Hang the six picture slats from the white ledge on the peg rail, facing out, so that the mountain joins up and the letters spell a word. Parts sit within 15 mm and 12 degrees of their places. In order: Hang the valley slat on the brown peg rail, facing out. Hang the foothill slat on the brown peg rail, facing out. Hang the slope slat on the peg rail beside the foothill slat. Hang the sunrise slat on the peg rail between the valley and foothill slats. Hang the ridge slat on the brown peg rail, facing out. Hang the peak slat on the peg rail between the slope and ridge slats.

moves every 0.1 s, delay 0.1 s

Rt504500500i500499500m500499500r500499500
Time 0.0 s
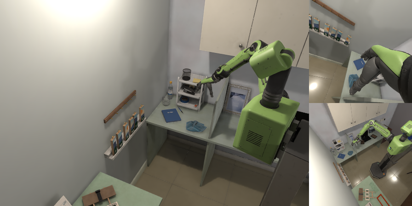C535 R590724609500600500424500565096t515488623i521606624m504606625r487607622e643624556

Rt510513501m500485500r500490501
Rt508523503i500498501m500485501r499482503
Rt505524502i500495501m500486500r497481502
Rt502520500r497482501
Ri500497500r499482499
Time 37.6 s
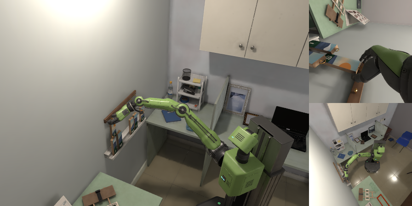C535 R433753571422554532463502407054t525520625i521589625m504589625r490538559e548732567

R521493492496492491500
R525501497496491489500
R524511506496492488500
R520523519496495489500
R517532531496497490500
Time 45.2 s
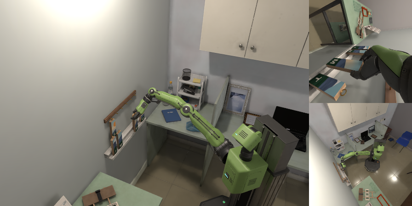C535 R467773609436574521478509403044t531527625i520582625m504589625r490538559e560745586

R506459472502490503500
R503465476503493504500
R501475484503496503500
R500484490502498502500
R500493495501499501500
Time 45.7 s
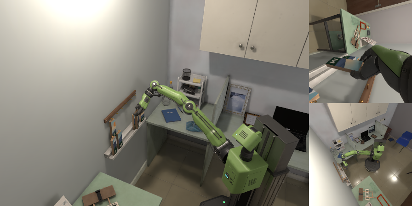C535 R470754596430571513494512401044t531527625i520582625m504589625r490538559e562736581

hold
hold
hold
B500500504
B500500513
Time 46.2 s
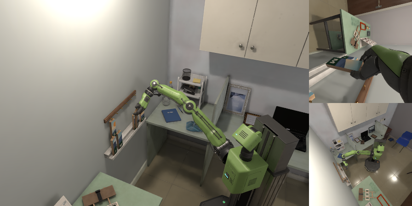C535 R470752595430570512495512401044t531527625i520582625m504589625r490538559e562735581

B500500521
B500500518
hold
R501499501
hold
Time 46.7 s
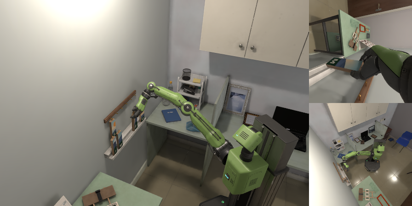C535 R466752586429570509499512401044t531527625i520582625m504589625r490538559e558735577

hold
hold
R499500501499502500500
R497500503498504500500
R492501507498508500500
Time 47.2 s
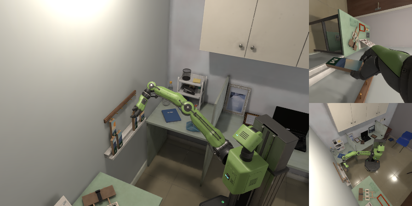C535 R466752587429570510497511401044t531527625i520582625m504589625r490538559e558735577

R487502511497512501500
R480503515498515504500
R476504519501516507500
R474504517504513508500
R476504513506510509500
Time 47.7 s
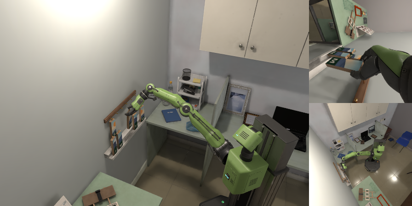C535 R457754595429566525474509404044t531527625i520582625m504589625r490538559e556738576

R482502508505506507500e496503498
R489501504504503504500
R495499502502501502500
hold
hold
